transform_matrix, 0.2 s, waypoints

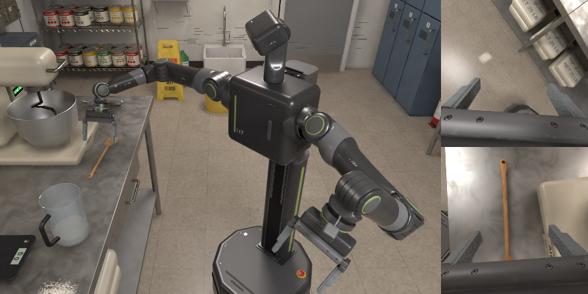R 459 -593 70, 41 28 -87, 66 -75 7, 110. L 543 459 274, 42 -22 -88, 3 -97 26, 110. Camera 1003 675 915, -59 -58 -57, -70 71 0
right matrix: 0.634 0.658 0.407 0.459 0.599 -0.750 0.281 -0.593 0.490 0.066 -0.869 0.070; gripper: 0.110
left matrix: 0.906 0.031 0.423 0.543 0.136 -0.966 -0.221 0.459 0.401 0.258 -0.879 0.274; gripper: 0.110

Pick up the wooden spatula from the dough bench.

right matrix: 0.634 0.658 0.407 0.460 0.599 -0.750 0.281 -0.593 0.490 0.065 -0.869 0.070
left matrix: 0.906 0.032 0.423 0.543 0.137 -0.966 -0.221 0.459 0.401 0.258 -0.879 0.274
